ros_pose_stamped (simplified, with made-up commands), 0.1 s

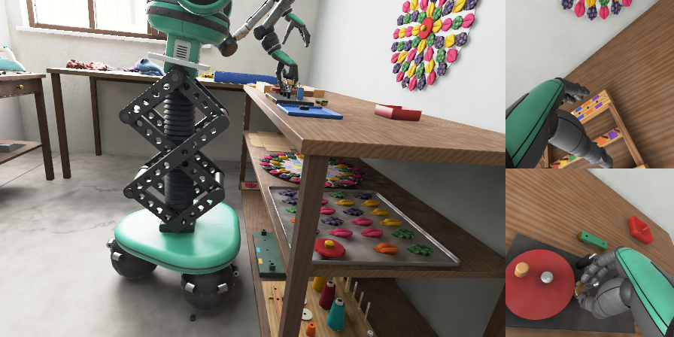R 376 71 861, 0 0 -100, 96 -29 0, 15, tips 15 32 124, 24 63 125, 6 61 125, -10 40 66, -22 39 60. L 468 392 1051, 0 0 -100, -100 0 0, 96, tips 15 12 123, 21 -106 124, 4 -106 125, -13 -107 122, -28 -104 102. Base. Camera 119 -1169 916, 12 94 -31, 99 -10 9
right_pose: {position: {x: 0.3757, y: 0.0706, z: 0.8611}, orientation: {x: -0.804, y: -0.595, z: -0.002, w: 0.002}}
right_gripper: {position: 0.0150}
right_thumb: {thumb_x: 0.0152, thumb_y: 0.0321, thumb_z: 0.1242}
right_index: {index_x: 0.0240, index_y: 0.0628, index_z: 0.1252}
right_middle: {middle_x: 0.0064, middle_y: 0.0614, middle_z: 0.1254}
right_ring: {ring_x: -0.0097, ring_y: 0.0401, ring_z: 0.0660}
right_little: {little_x: -0.0216, little_y: 0.0389, little_z: 0.0598}
left_pose: {position: {x: 0.4682, y: 0.3920, z: 1.0508}, orientation: {x: 0.707, y: -0.707, z: 0.000, w: 0.000}}
left_gripper: {position: 0.0960}
left_thumb: {thumb_x: 0.0150, thumb_y: 0.0120, thumb_z: 0.1231}
left_index: {index_x: 0.0211, index_y: -0.1057, index_z: 0.1242}
left_middle: {middle_x: 0.0039, middle_y: -0.1062, middle_z: 0.1253}
left_ring: {ring_x: -0.0126, ring_y: -0.1069, ring_z: 0.1215}
left_little: {little_x: -0.0282, little_y: -0.1044, little_z: 0.1022}
base: {forward: 0.0000, left: 0.0000, turn_left: 0.000}

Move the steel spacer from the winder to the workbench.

right_pose: {position: {x: 0.3758, y: 0.0705, z: 0.8613}, orientation: {x: -0.804, y: -0.595, z: -0.002, w: 0.002}}
right_gripper: {position: 0.0091}
right_thumb: {thumb_x: 0.0152, thumb_y: 0.0344, thumb_z: 0.1242}
right_index: {index_x: 0.0240, index_y: 0.0589, index_z: 0.1251}
right_middle: {middle_x: 0.0064, middle_y: 0.0582, middle_z: 0.1254}
right_ring: {ring_x: -0.0097, ring_y: 0.0403, ring_z: 0.0666}
right_little: {little_x: -0.0213, little_y: 0.0390, little_z: 0.0601}
left_pose: {position: {x: 0.4681, y: 0.3919, z: 1.0509}, orientation: {x: 0.707, y: -0.707, z: 0.000, w: 0.000}}
base: {forward: 0.0002, left: 0.0000, turn_left: 0.000}
